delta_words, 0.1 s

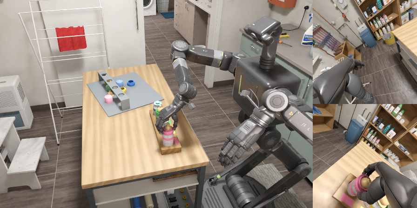R 42 828 1009, 1 100 -4, -96 -1 -28, 49, tips 14 14 124, 25 77 125, 7 79 125, -10 43 56, -22 42 51. L 255 633 635, 0 100 0, 89 0 45, 96, tips 15 12 123, 21 -106 124, 4 -106 125, -13 -107 122, -28 -104 102. Base. Camera 950, -1 55 83, 100 2 0

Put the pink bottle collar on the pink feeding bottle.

R down 3 away 1 cw 31 tipright 1 close 15t506550481i497475494m499475493r500500500l501499501 L right 0 B500500500
